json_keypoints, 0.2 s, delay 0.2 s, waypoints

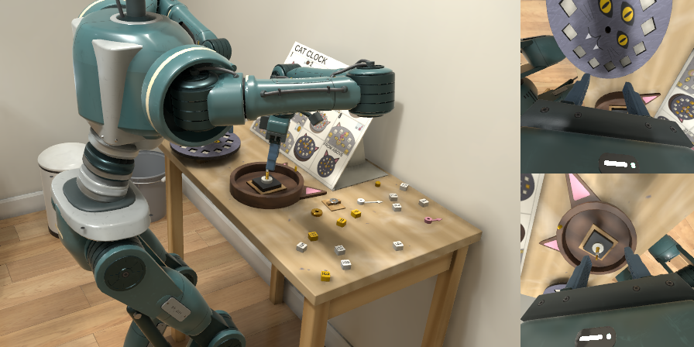R 329 -70 884, -9 7 -99, -65 -76 0, 60. L 295 150 880, -3 -11 -99, 97 -24 -1, 60. Base. Camera -382 -1105 1519, 48 74 -47, 85 -53 4
{"right": {"points": [339.3, -78.1, 1003.5, 354.9, -39.1, 884.2, 303.2, -100.1, 884.3]}, "left": {"points": [299.5, 163.3, 999.6, 334.1, 140.6, 880.1, 256.5, 159.6, 880.7]}, "base": [0.0, 0.0, 0.000]}

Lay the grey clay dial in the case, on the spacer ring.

{"right": {"points": [337.2, 28.3, 993.7, 364.3, 65.3, 875.7, 291.7, 30.1, 875.6]}, "left": {"points": [272.7, 283.2, 976.8, 314.3, 266.6, 858.5, 235.1, 256.2, 859.0]}, "base": [-0.3, 0.0, 0.000]}
